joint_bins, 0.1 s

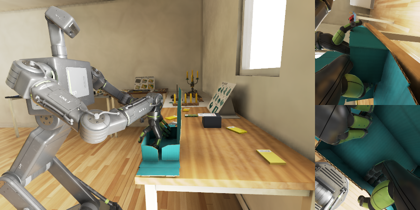R joints 55 12 -63 82 57 -106 50, 414 -27 34, -66 -12 -74, 73 10 -67, 36, tips 15 21 124, 21 71 125, 4 72 124, -12 69 122, -28 71 109. L joints 34 45 -52 99 84 -33 -87, 506 102 26, 65 -22 -73, 17 97 -14, 0, tips 15 -44 123, 22 -56 125, 4 -54 125, -12 -53 122, -28 -55 110. Torso joints 395. Base. Camera 571 -756 360, -12 98 -18, 99 11 -4

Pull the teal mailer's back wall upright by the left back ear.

131 130 125 132 133 128 131 162 128 122 127 128 135 127 128 133 128 128 135 127 128 134 127 128 128 128 129 128 128 129 1 130 127 126 128 128 128 128 127 129 128 126 129 128 128 128 127 128 128 128
